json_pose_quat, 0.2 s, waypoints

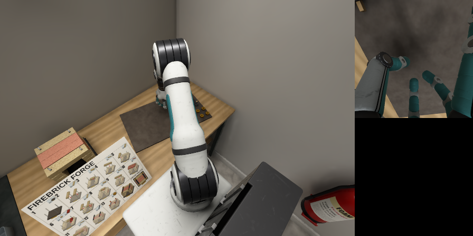R 563 -323 107, 0 -6 -100, -12 99 -6, 34, tips 0 -25 147, 113 -36 129, 15 20 147, -14 20 147, -113 -37 129. Base. Camera -4 132 900, 43 -43 -80, -70 -71 0
{"arm": {"position": [0.563, -0.323, 0.107], "rotation": [0.000, -0.060, 0.998, -0.031], "gripper": 0.034, "thumb": [0.000, -0.025, 0.147], "index": [0.113, -0.036, 0.129], "middle": [0.015, 0.020, 0.147], "ring": [-0.014, 0.020, 0.147], "little": [-0.113, -0.037, 0.129]}, "base": [0.000, 0.000, 0.000]}

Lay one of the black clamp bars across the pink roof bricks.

{"arm": {"position": [0.561, -0.377, 0.097], "rotation": [-0.002, 0.005, 1.000, -0.025], "thumb": [0.000, -0.024, 0.146], "middle": [0.014, 0.020, 0.146], "ring": [-0.015, 0.020, 0.147]}}
